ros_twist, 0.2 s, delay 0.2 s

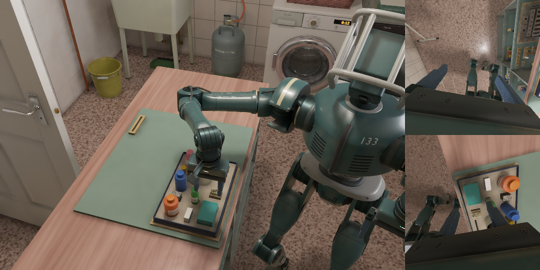R 407 -275 172, 0 1 -100, 36 -93 0, 62. L 362 206 277, 0 0 -100, 0 -100 0, 110. Base. Camera 960 125 1024, -59 -44 -68, -60 80 -1

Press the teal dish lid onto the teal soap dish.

right_twist: {linear: {x: 0.000, y: 0.000, z: 0.000}, angular: {x: 0.00, y: 0.00, z: 0.00}}
right_gripper: {position: 0.062}
left_twist: {linear: {x: 0.000, y: 0.000, z: 0.000}, angular: {x: 0.00, y: 0.00, z: 0.00}}
left_gripper: {position: 0.110}
cmd_vel: {linear: {x: 0.000, y: 0.000}, angular: {z: 0.00}}
